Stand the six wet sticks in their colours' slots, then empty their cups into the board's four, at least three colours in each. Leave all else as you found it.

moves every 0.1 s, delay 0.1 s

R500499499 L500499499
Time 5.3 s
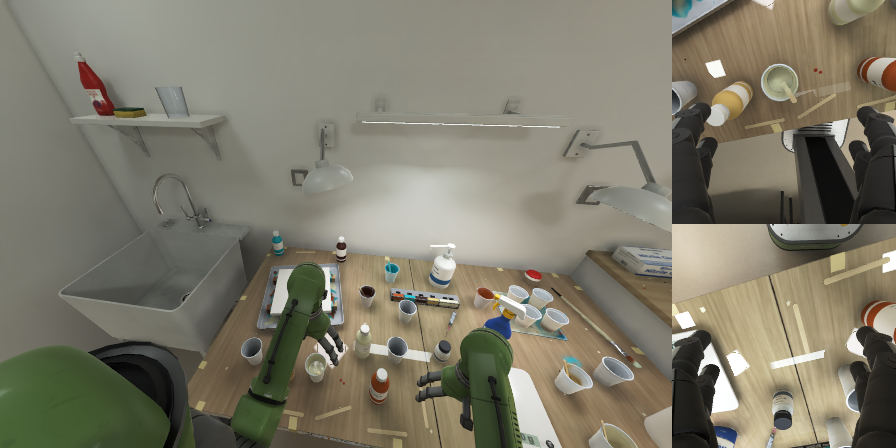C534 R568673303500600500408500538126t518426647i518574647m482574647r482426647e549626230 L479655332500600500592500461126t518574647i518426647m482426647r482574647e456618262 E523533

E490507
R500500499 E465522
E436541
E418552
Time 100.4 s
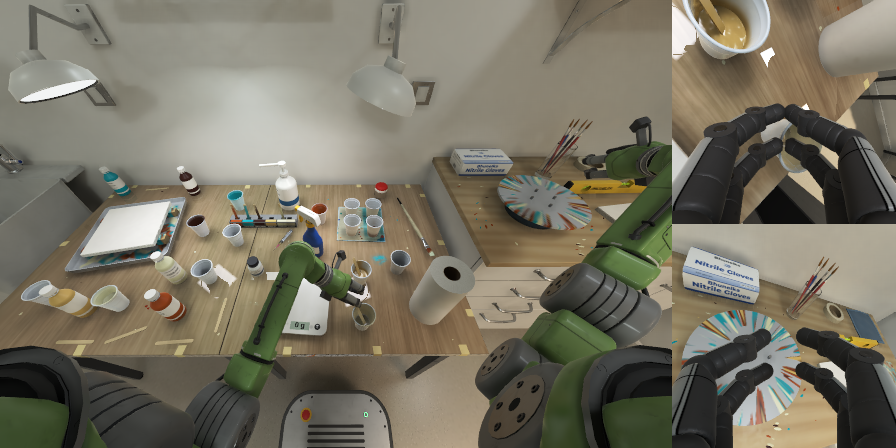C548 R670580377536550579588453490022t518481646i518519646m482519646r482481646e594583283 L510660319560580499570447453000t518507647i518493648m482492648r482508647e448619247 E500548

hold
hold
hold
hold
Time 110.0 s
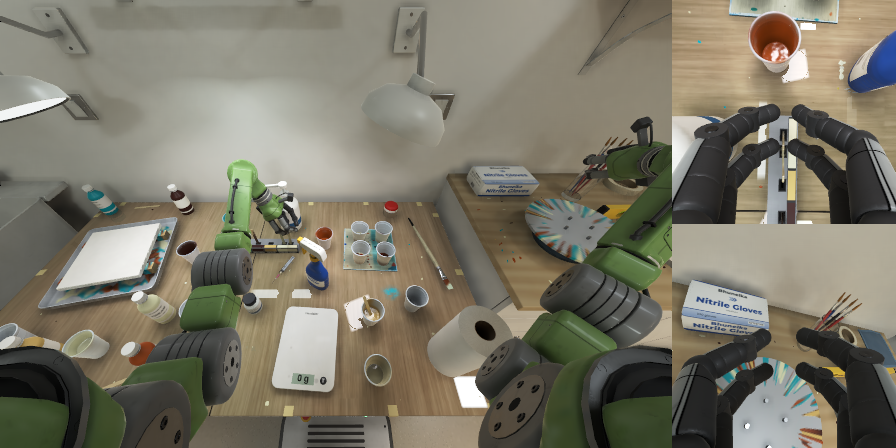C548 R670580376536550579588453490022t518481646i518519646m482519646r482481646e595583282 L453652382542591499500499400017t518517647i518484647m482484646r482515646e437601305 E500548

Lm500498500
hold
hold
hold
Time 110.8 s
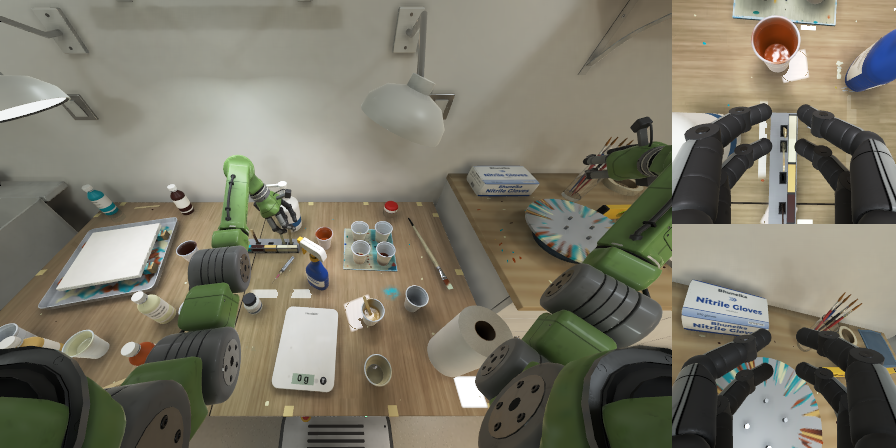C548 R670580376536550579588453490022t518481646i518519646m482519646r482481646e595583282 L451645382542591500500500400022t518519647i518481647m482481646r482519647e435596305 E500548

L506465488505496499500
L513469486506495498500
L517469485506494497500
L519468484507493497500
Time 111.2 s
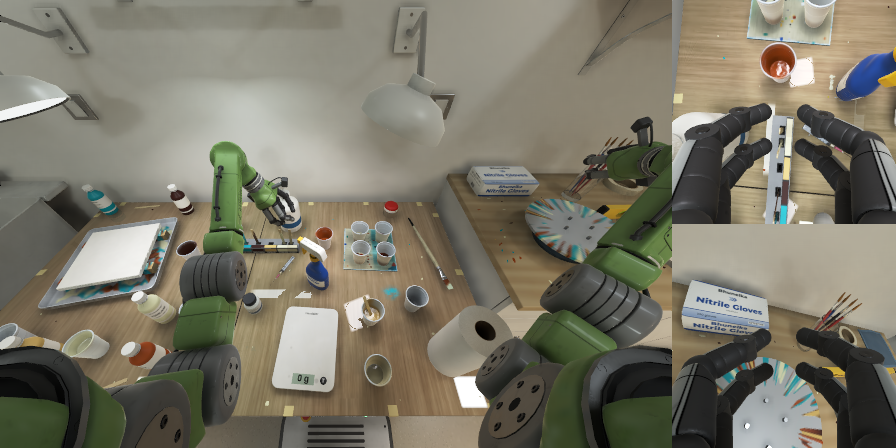C548 R670580376536550579588453490022t518481646i518519646m482519646r482481646e595583282 L455630378543590511508508401022t518519647i518481647m482481646r482519647e438596296 E500548

Re500499501 L521469481508493497500e509509476
L523472478507492496500
L522477478506492495500
L521483480505493494500
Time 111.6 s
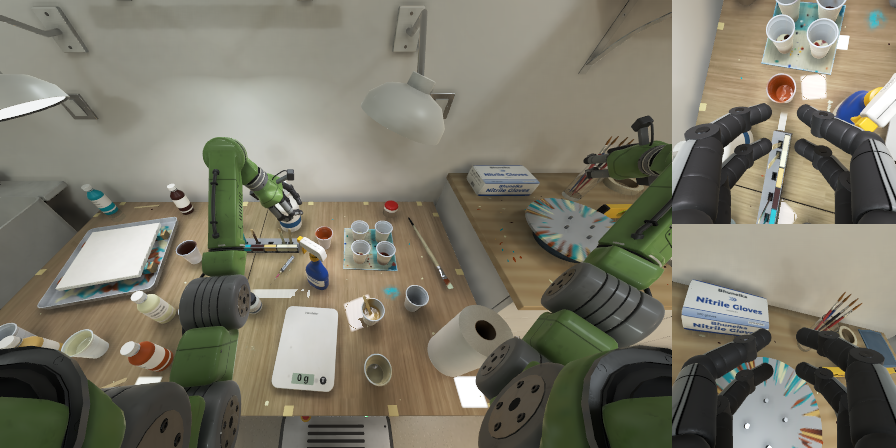C548 R670579376536550579588453490022t518481646i518519646m482519646r482481646e595582282 L465616370545585526520519404022t518519647i518481647m482481646r482519647e442600284 E500548

L521488479505493493500
L522490476504493493500
L523491474502493493500
L523493474501493492500
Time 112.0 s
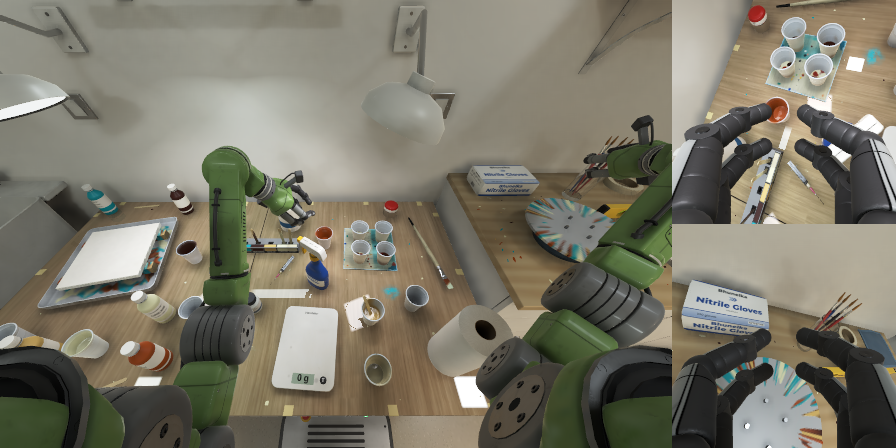C548 R670579376536550579588453490022t518481646i518519646m482519646r482481646e595582282 L475611361549579537532523408022t518519647i518481647m482481646r482519647e445605272 E500548

L520497476499494493500
L517499478497494493500
L522499472494492492500
L529501462490490491500
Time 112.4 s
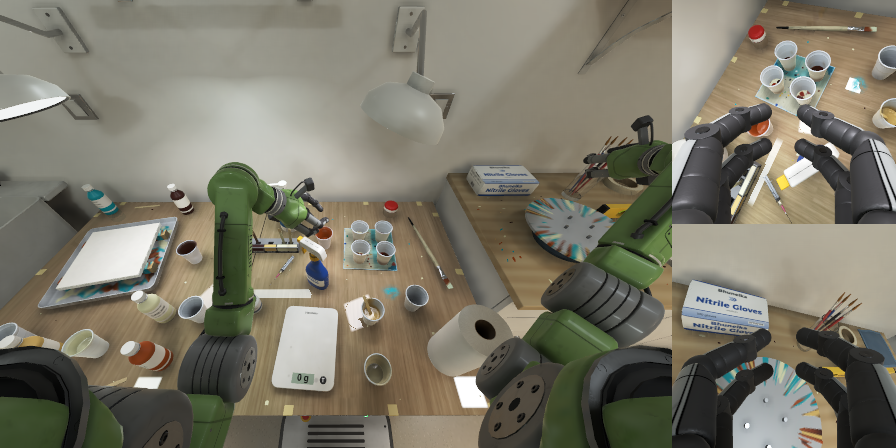C548 R670579377536550579588453490022t518481646i518519646m482519646r482481646e594582283 L484609351553574541544517412022t518519647i518481647m482481646r482519647e447609262 E500548

L532505455486489492500
L531510454482488493500
L526513461481490496500
L520518469482492499500
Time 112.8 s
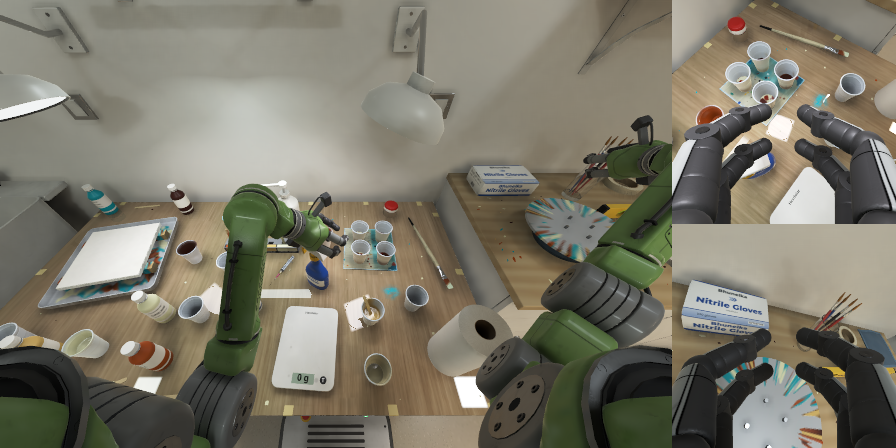C548 R670579377536550579588453490022t518481646i518519646m482519646r482481646e594582283 L497612333554577534560493420022t518519647i518481647m482481646r482519647e448611251 E500548

L517527471482491501500
L518536469482491502500
L517546470482491504500
L514552473484492506500
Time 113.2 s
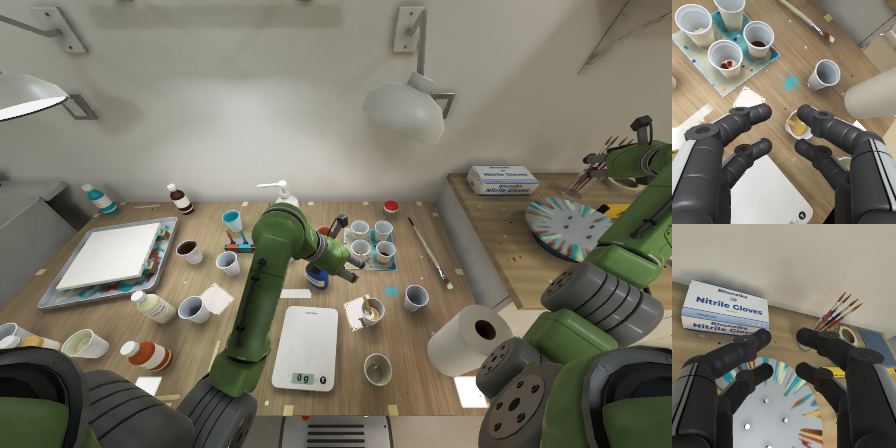C548 R669579377536550579588453490022t518481646i518519646m482519646r482481646e594582283 L507629318547586518572474436022t518519647i518481647m482481646r482519647e448612246 E500548

L511549477487493506500
L509541481489494505500
L506529486492496503500
L504517491495497502500
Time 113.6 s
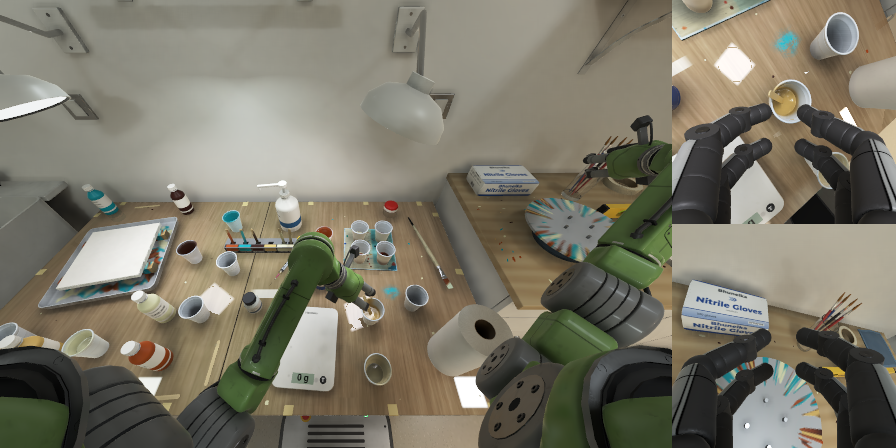C548 R669579377536550579588453490022t518481646i518519646m482519646r482481646e594582283 L510646311540591508579470446022t518519647i518481647m482481646r482519647e447614244 E500548

L501508495
hold
hold
hold
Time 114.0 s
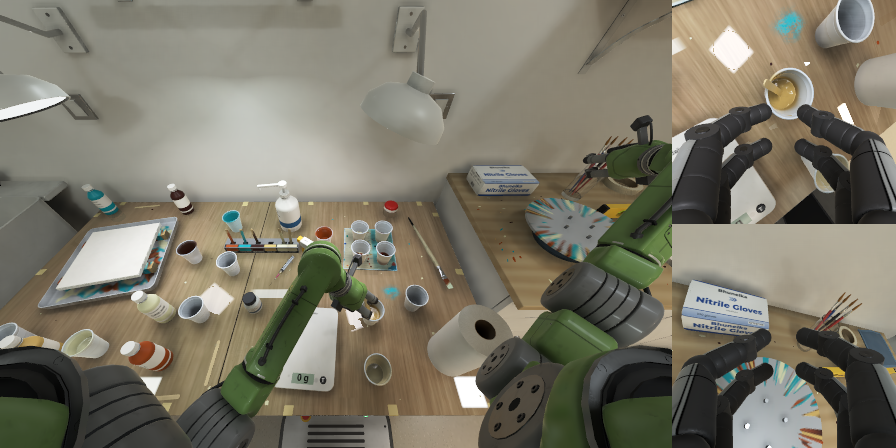C548 R669579377536550579588453490022t518481646i518519646m482519646r482481646e594582283 L511649309538592506580470449022t518519647i518481647m482481646r482519647e447615243 E500548

L502503508
L505506517
L506507523
L507508524
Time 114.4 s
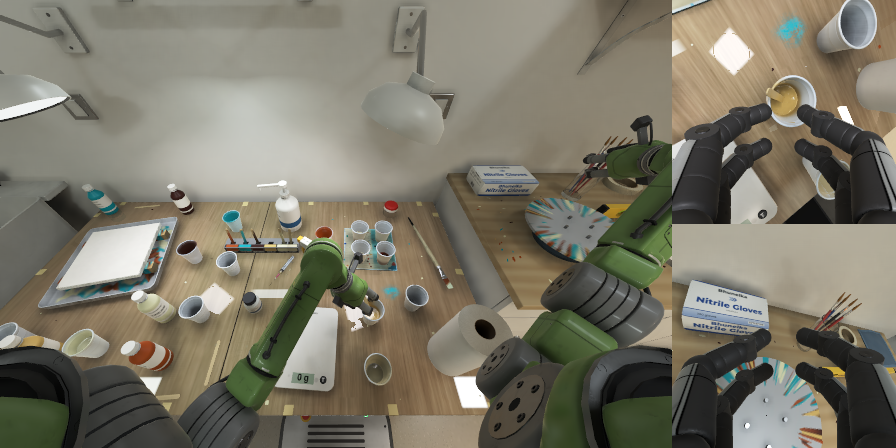C548 R670579377536550579588453490022t518481646i518519646m482519646r482481646e594582283 L513651315538592505580469449022t518519647i518481647m482481646r482519647e450615249 E500548

L507511521500499499500
L507513516
L507513510
L506512504
